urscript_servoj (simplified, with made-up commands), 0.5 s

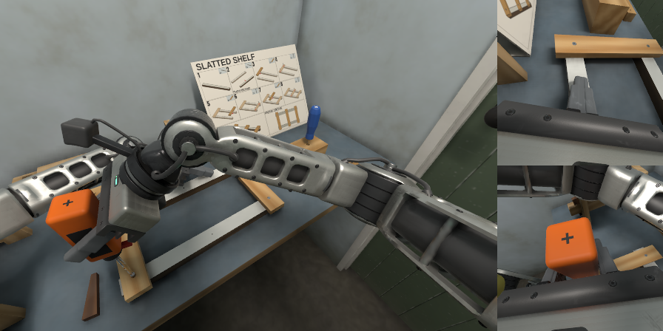R joints 63 2 -69 102 -95 60 -22, 280 214 194, -28 78 -56, 94 34 1, 42. L joints 58 37 -71 71 -63 47 -67, 558 84 37, 21 -80 -57, -97 -25 0, 0. Torso joints 378. Base. Camera 121 -6 457, 74 -4 -67, -6 -100 0
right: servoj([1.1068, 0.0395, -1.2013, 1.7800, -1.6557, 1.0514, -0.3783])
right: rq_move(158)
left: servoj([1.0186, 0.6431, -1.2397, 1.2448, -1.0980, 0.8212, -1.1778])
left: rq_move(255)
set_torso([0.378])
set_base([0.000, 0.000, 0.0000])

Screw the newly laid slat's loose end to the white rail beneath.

right: servoj([1.0930, 0.0399, -1.2249, 1.7667, -1.6770, 1.0495, -0.3778])
right: rq_move(252)
left: servoj([1.0197, 0.6396, -1.2436, 1.2367, -1.0995, 0.8274, -1.1758])
set_torso([0.377])
set_base([0.000, 0.000, 0.0001])
